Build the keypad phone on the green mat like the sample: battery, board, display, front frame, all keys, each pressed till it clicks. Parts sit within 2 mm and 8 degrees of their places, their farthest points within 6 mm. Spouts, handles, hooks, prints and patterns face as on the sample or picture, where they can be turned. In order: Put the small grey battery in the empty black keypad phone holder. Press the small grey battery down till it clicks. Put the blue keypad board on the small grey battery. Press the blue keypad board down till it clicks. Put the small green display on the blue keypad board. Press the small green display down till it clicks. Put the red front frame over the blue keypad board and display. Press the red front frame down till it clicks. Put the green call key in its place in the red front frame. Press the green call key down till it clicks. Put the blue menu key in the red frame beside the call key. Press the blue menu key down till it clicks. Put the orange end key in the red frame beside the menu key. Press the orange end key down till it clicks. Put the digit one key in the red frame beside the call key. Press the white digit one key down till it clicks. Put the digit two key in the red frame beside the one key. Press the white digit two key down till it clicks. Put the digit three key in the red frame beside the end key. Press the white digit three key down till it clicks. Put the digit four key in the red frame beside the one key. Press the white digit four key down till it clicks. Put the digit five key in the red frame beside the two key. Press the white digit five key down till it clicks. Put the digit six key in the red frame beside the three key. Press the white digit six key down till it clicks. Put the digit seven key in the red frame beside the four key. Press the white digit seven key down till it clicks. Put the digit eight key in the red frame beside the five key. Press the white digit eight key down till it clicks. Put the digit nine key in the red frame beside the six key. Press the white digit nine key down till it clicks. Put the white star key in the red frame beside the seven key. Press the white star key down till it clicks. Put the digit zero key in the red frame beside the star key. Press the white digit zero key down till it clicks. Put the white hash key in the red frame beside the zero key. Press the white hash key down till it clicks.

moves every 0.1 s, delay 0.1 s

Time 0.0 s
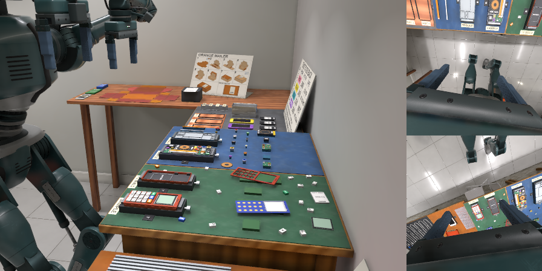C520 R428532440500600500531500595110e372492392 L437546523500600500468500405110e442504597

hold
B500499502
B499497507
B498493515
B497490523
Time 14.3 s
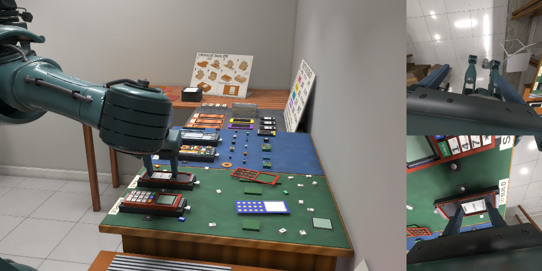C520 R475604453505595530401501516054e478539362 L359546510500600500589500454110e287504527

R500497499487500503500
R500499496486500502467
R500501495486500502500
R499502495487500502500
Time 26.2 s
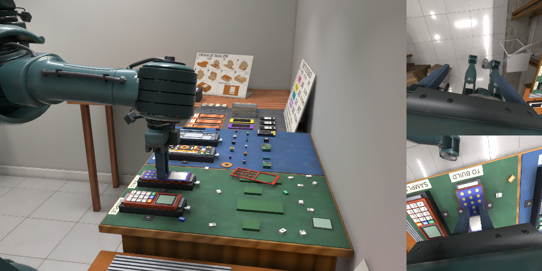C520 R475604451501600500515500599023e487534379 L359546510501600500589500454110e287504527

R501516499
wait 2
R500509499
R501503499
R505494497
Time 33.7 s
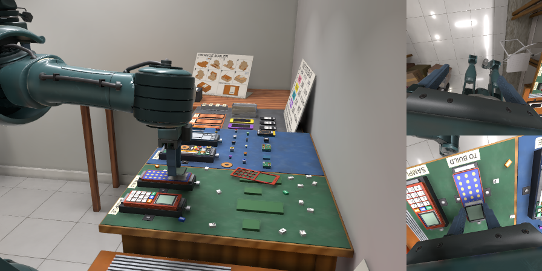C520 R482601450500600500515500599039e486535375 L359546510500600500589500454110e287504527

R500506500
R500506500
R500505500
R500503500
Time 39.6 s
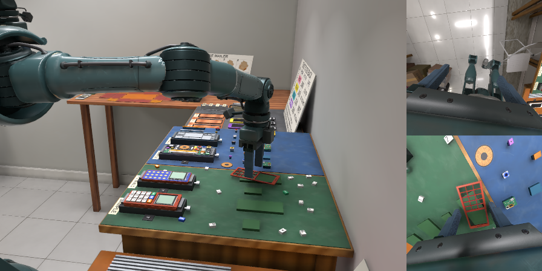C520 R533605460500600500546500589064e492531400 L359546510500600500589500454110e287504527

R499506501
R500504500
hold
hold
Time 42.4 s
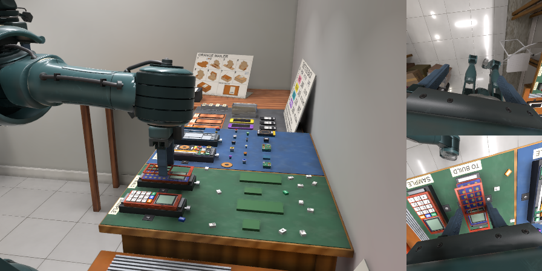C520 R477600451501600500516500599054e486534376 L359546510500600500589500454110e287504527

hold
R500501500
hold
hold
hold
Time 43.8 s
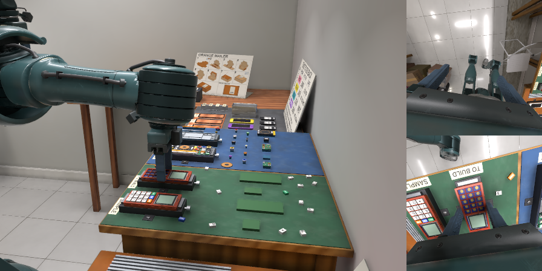C520 R476604451500600500514500599054e487534377 L359546510500600500589500454110e287504527

hold
hold
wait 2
R500497500
R500495500
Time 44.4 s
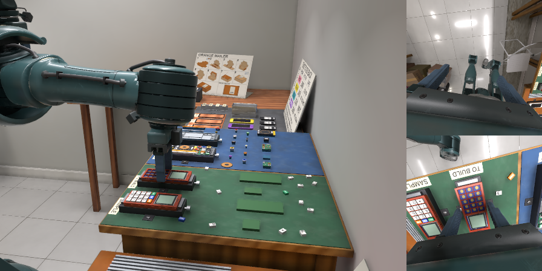C520 R476604451500600500514500599060e487534377 L359546510500600500589500454110e287504527

R503496499
R505498499
hold
R501500500
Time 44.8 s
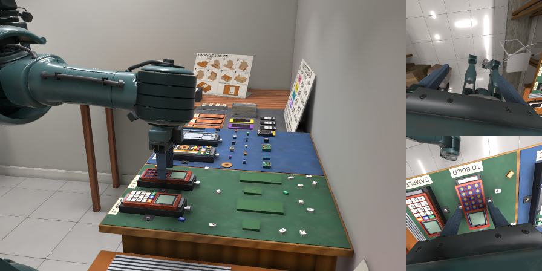C520 R477602451500600500514500599060e487534377 L359546510500600500589500454110e287504527

R500500500500500500475
hold
hold
hold
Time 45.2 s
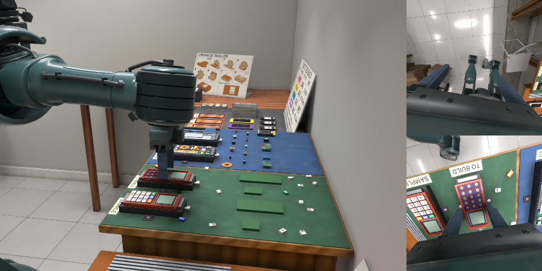C520 R477602451500600500514500599050e487534377 L359546510500600500589500454110e287504527

hold
hold
hold
R500502500
R500504500
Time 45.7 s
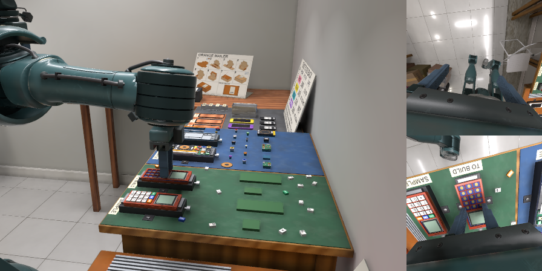C520 R477602451500600500514500599035e487534377 L359546510500600500589500454110e287504527

R501505500
R501506500
R501506499
R501507499
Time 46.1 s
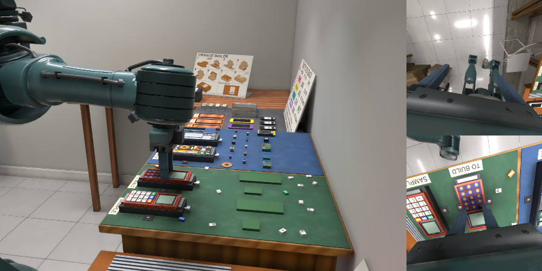C520 R477603451500600500514500599035e487534377 L359546510500600500589500454110e287504527

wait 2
R501509499
R501511499
R501513499
R502515498
R502516498
hold
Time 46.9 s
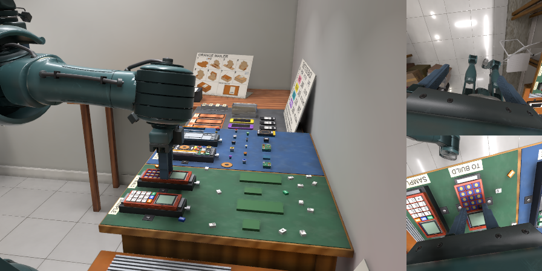C520 R477603451500600501514499599035e487534377 L359546510500600500589500454110e287504527

R502516498
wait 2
R501511499
R501504499
R505496499500502500500
R511489498500505500500
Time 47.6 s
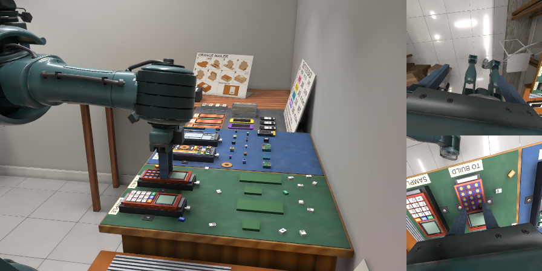C520 R477603451500600500514500599035e487535377 L359546510500600500589500454110e287504527

R522489496500510500500
R534495495500514500483
R546500493500519500500
R554501491500523499500
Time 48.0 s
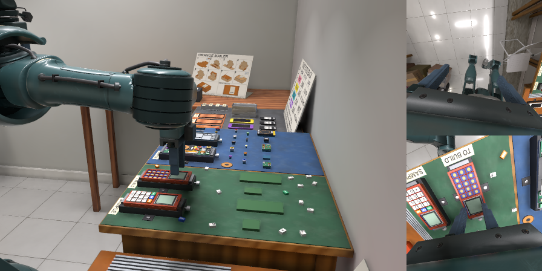C520 R487600449500600500528500596031e486535375 L359546510500600500589500454110e287504527

R557500490500524499500
R557500490500524500500
R558501490500525500500
R557501490500524499500
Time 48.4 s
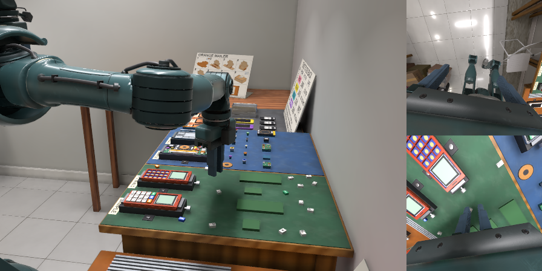C520 R511600445499600500560500580018e486534375 L359546510500600500589500454110e287504527

R558501490500524499500e508492520 Le501500500
R557502490500524499500
R553504491499522499500
R543511492499518499500
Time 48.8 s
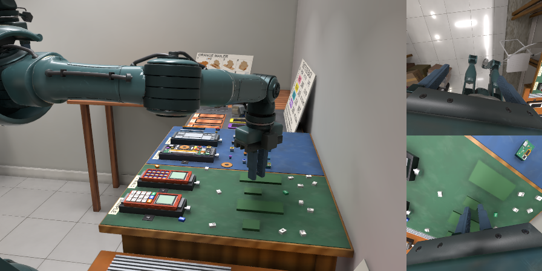C520 R536600441499600501585500553018e489532383 L359546510500600500589500454110e287504527

R530512495500512499500
R517510497500507499500
R507506499
R502504500
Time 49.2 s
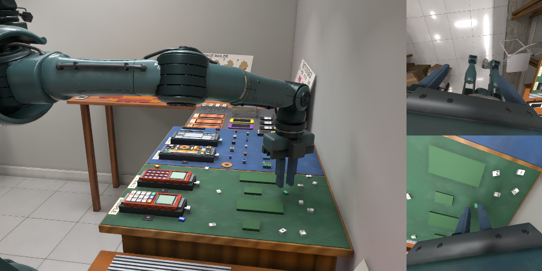C520 R550604439500600500594500535018e492531394 L359546510500600500589500454110e287504527

hold
hold
hold
R500503500
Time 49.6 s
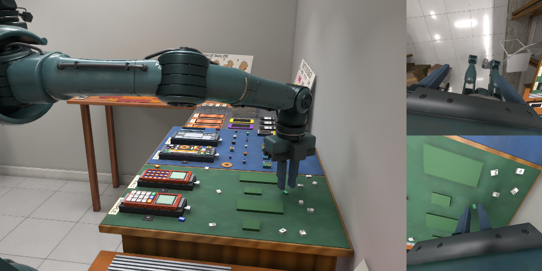C520 R550605439500600500594500535018e492532395 L359546510500600500589500454110e287504527

R500506501
R500507501
R500507500
R500506500500499500500
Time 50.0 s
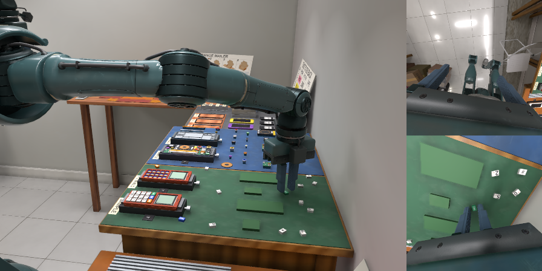C520 R550608439500600500594500535018e492532395 L359546510500600500589500454110e287504527

R500504500
R500502500
R500501500
hold
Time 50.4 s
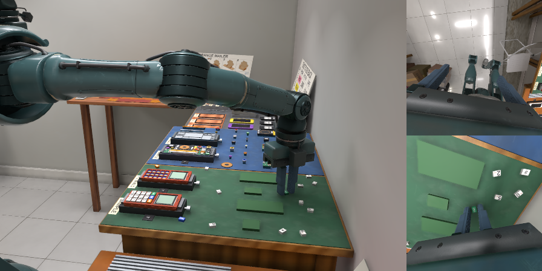C520 R550609439500600500594500535018e492533396 L359546510500600500589500454110e287504527

R500500500500500500490
hold
hold
hold
hold
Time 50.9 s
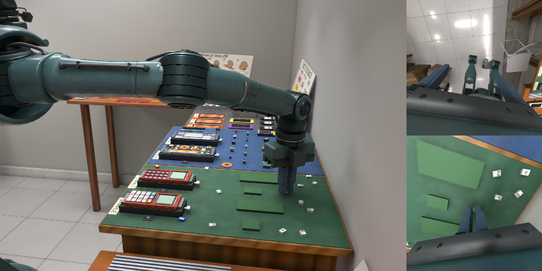C520 R550609439500600500594500535009e492533396 L359546510500600500589500454110e287504527

hold
R498494501
R495486502500501500500
R485479504500503500500
R473477506500506500500
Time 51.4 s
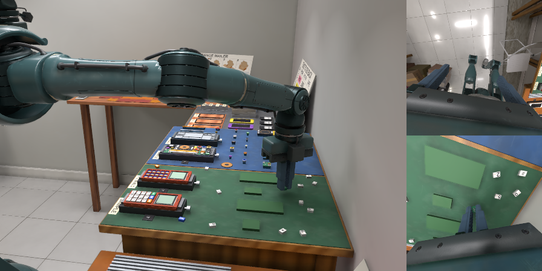C520 R548605440500600500594500534009e492532394 L359546510500600500589500454110e287504527

R459484509500508500500
R448492512500510500500
R442498513500512501500
R439500514500512501500
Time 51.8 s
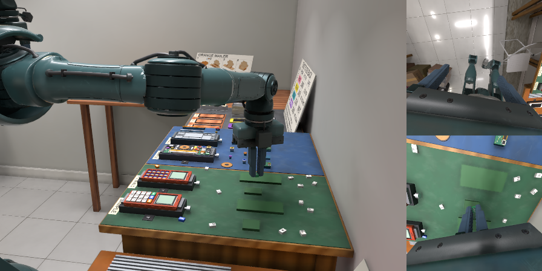C520 R533599443501600500597499524009e489532382 L359546510500600500589500454110e287504527

R438501514500512501500
R438500514501513501500
R437500514500513501500
R439501513500512501500
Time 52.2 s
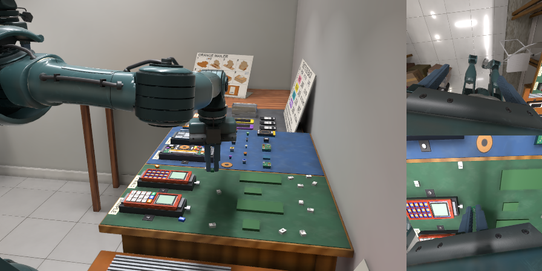C520 R503599449501600500600499503009e486534376 L359546510500600500589500454110e287504527

R444501512500511501500
R452501510500509501500
R467502508500506501500
R480504505500504502500
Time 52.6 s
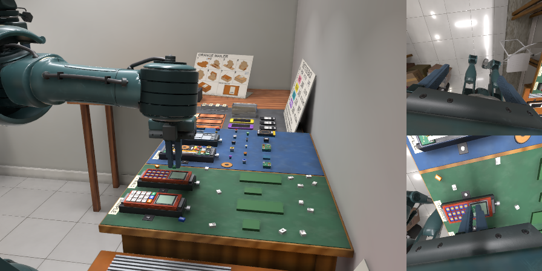C520 R482599454501600500599499489009e488533379 L359546510500600500589500454110e287504527

R490504502
hold
R500501500500500500500
hold
R500501500
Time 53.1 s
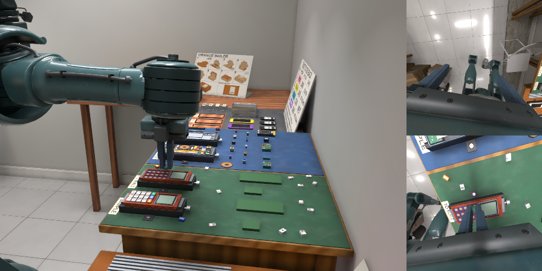C520 R477601455500600500599500485009e488533381 L359546510500600500589500454110e287504527

hold
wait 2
R501502501
R502503502
R501504501
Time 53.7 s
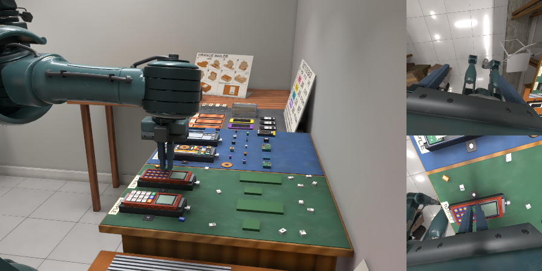C520 R477601455500600500599500485009e488533381 L359546510500600500589500454110e287504527

R500504500
R500504500
R501503500500499500505
hold
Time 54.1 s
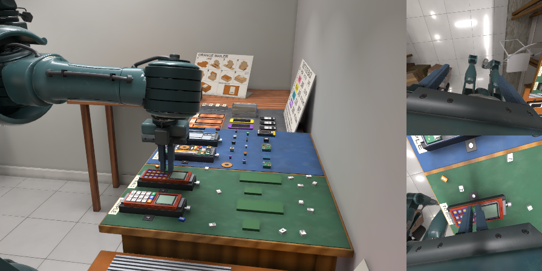C520 R477603455500600500599500485009e489533382 L359546510500600500589500454110e287504527

hold
hold
R500499500
R500497500
R500495501
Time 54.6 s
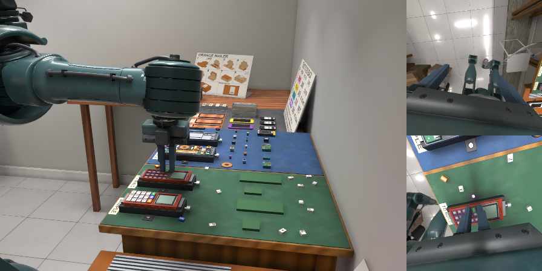C520 R477603455500600500599500486014e489533382 L359546510500600500589500454110e287504527

hold
R500498500
R500499500500500500493
hold
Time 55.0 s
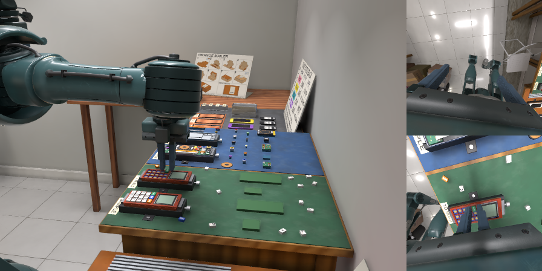C520 R477601455500600500599500486014e489533382 L359546510500600500589500454110e287504527

hold
hold
R500501500
R500502499
R500503499
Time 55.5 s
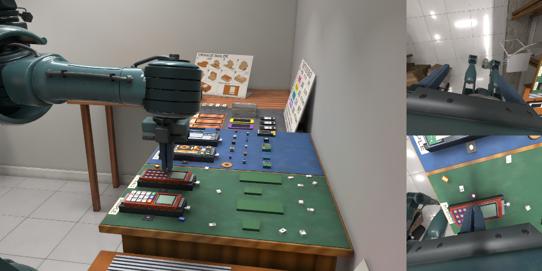C520 R477601456500600500599500486003e489533382 L359546510500600500589500454110e287504527

R500504500
R500504500
R501505500
hold
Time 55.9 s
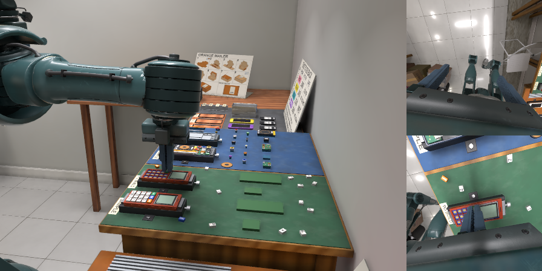C520 R477602455500600500599500486003e489533382 L359546510500600500589500454110e287504527

hold
R501507499
R501509499500501500500
R501511499
R502511499
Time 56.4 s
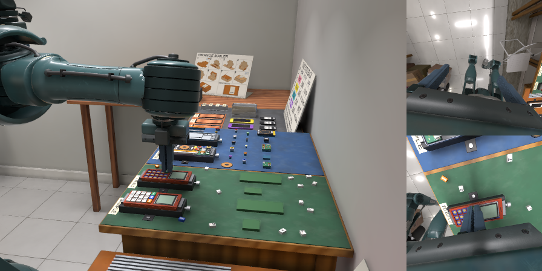C520 R477603455500600500599500485003e489533382 L359546510500600500589500454110e287504527

hold
hold
R501505500
R500499499
R501493495
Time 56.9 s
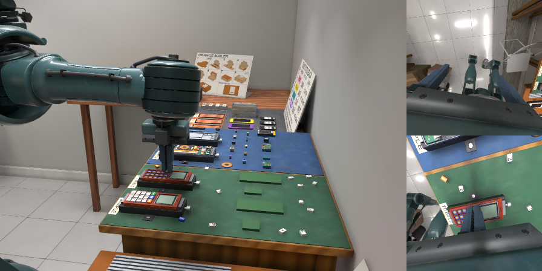C520 R477603455500600500599500485003e489533382 L359546510500600500589500454110e287504527

R502488489500501500517
R505490477500503500500
R507496465500505500500
R510500454500506500500
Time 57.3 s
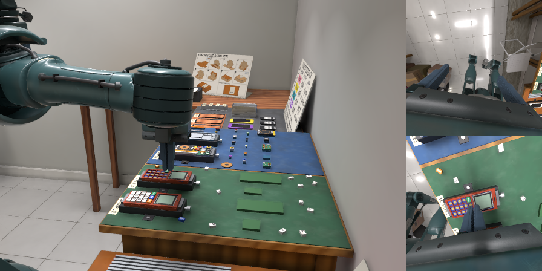C520 R478599450500600500599500483003e486534375 L359546510500600500589500454110e287504527

R511500446500506500500e461515446
R512500443500507500500e454517447
R511501445500507500500
R510501450499506499500
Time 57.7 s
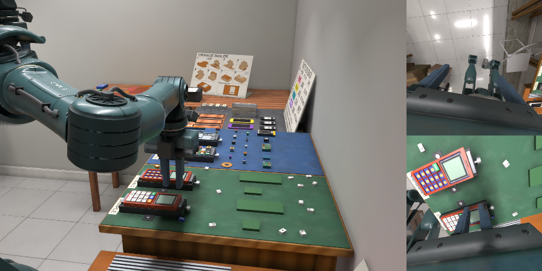C520 R484599424499600501596501472020e470541352 L359546510500600500589500454110e287504527

R509502457499505499500
R507505471499504500500e476504485
R504506483
R502505493500501500500
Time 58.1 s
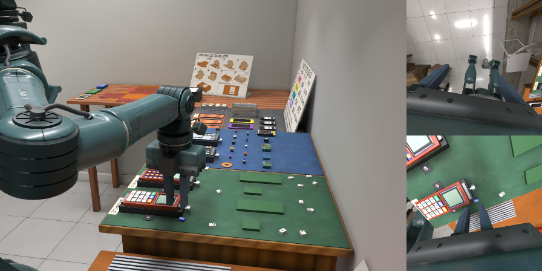C520 R488600408500600500594500466020e454543341 L359546510500600500589500454110e287504527

R501503497
R500502500
hold
hold
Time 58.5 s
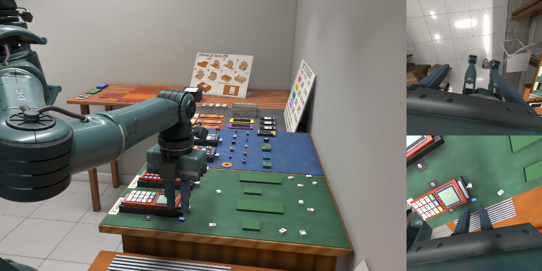C520 R488602407500600500594500465020e452543340 L359546510500600500589500454110e287504527

hold
R501503500
R501506501
R501509501500501500500
R501511501
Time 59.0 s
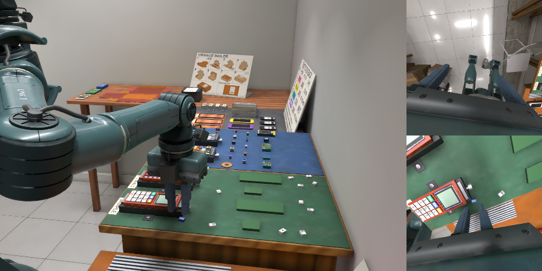C520 R488603407500600500594500465020e453543340 L359546510500600500589500454110e287504527

R501511501
R501511501
R501510501
R500509500
